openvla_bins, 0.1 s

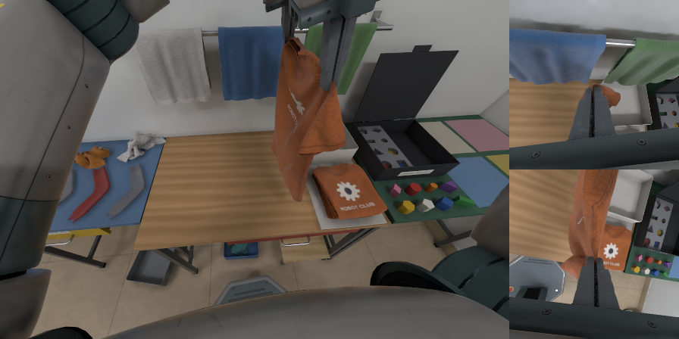R 140 -168 338, 22 41 88, 95 -30 -9, 3. L 94 -374 501, 11 4 99, 95 -29 -10, 3. Base. Camera 687, 0 -61 -79

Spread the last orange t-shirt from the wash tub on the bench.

128 128 128 128 128 128 0 128 128 128 128 128 128 5 128 128 128
